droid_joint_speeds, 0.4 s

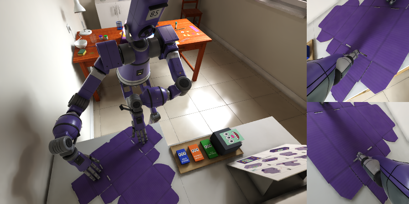R joints 50 50 1 74 56 -92 -47, 456 -498 829, -31 -24 -92, 76 52 -39, 31, tips 55 104 75, 26 141 100, 0 158 96, -18 144 97. L joints 95 -3 -93 95 53 -90 93, 361 -157 828, -38 3 -92, -92 9 38, 31, tips 56 -104 75, 26 -141 100, 7 -158 95, -17 -145 98. Torso joints 415. Base. Camera 871 -270 1644, -61 27 -75, 42 91 -1

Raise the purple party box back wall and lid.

[-0.67, 0.08, 0.42, 0.66, 0.10, -0.03, 0.49, 0.84, 0.000, 0.000, 0.000, 0.000, 0.000, -0.003, 0.008, -0.011, 0.011, 0.000, 0.000, 0.000, 0.00, 0.19, -0.02, 0.26, 0.00, 0.01, -0.18, 0.84, 0.000, 0.000, 0.000, 0.001, -0.001, -0.004, -0.005, 0.009, 0.009, 0.000, 0.000, 0.000, -0.002, 0.000, 0.000, 0.000]
